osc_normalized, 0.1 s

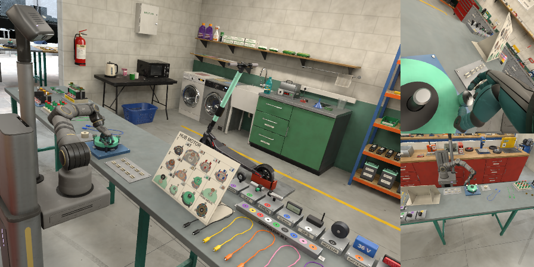R 387 334 68, 1 -1 -100, 29 -96 1, 24, tips 11 14 91, 15 64 92, 6 37 57. Base. Camera -396 -1057 773, 71 62 -34, 69 -71 15

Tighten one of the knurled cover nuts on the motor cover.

[0.001, 0.001, 0.042, 0.000, 0.000, 0.000, 0.44, 0.004, 0.006, 0.002, 0.000, 0.000, 0.000, 0.000, -0.001, 0.007, 0.000, 0.000, 0.000]
